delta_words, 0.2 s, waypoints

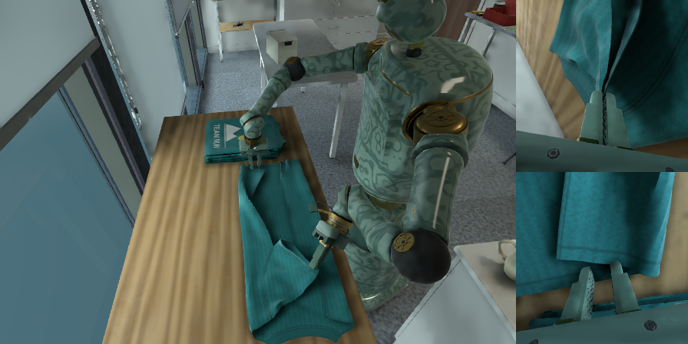R -45 797 912, 1 100 -1, -99 1 -12, 20. L 128 743 422, -50 68 -53, 62 71 33, 2. Base. Camera 1617, -3 68 74, 100 4 0

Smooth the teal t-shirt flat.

R right 0 tipaway 0 L right 6 down 21 tipaway 2 ccw 1 tipleft 3 close 1 B500500500
